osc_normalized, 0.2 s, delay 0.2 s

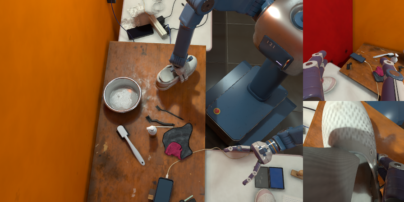R 441 -313 106, -14 -12 -98, 13 98 -14, 83, tips 0 -53 145, 12 49 147, -12 46 146. L 626 230 311, 92 -25 -29, -27 -96 -5, 126, tips 0 74 146, 12 -73 147, -12 -73 147. Camera 992 173 1576, -21 -29 -93, -76 65 -3

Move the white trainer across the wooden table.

[0.007, 0.092, -0.005, -0.001, -0.022, -0.237, -0.08, 0.000, 0.000, 0.000, 0.000, 0.000, 0.000, 0.000, 0.000, 0.000, -0.050, -0.115, -0.094, 0.020, 0.032, -0.204, -0.88, 0.000, -0.005, 0.003, 0.000, -0.009, -0.001, 0.000, -0.009, -0.001]
